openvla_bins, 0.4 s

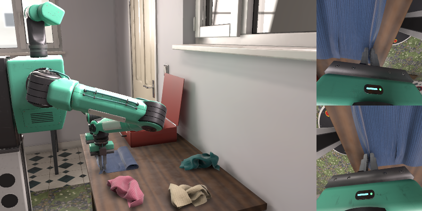R -269 298 1373, 1 97 23, 94 -9 32, 8. L -328 263 1523, 1 97 23, -94 9 -32, 8. Base. Camera 618, -2 -97 -23

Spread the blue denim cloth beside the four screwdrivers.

139 102 126 127 127 131 18 141 103 127 128 127 131 18 128 128 128
